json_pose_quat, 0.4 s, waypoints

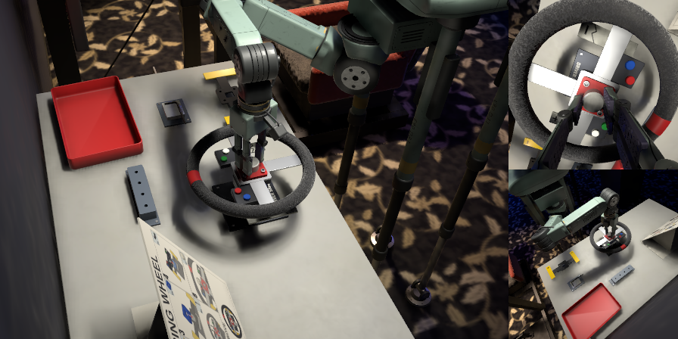R 569 190 991, 0 0 -100, 93 38 0, 32. Base. Camera 883 1000 1844, -26 -65 -71, -94 33 4
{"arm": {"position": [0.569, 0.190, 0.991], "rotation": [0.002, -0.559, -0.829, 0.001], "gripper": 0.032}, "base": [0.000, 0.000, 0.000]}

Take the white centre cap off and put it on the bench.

{"arm": {"position": [0.569, 0.190, 1.011], "rotation": [0.001, -0.557, -0.830, 0.000], "gripper": 0.000}, "base": [-0.001, 0.000, 0.000]}
